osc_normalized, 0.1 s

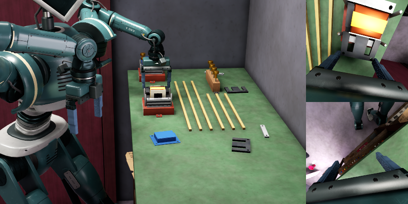R 291 -198 1051, 0 0 -100, 0 100 0, 110. L 146 547 874, 0 1 -100, -86 -50 0, 96. Base. Camera 986 -1203 1623, -40 83 -39, 90 44 0

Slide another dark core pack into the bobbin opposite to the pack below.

[0.000, 0.000, 0.000, 0.000, 0.000, 0.000, -1.00, 0.011, -0.014, -0.001, 0.000, 0.000, 0.000, -0.50, 0.000, 0.000, 0.000]
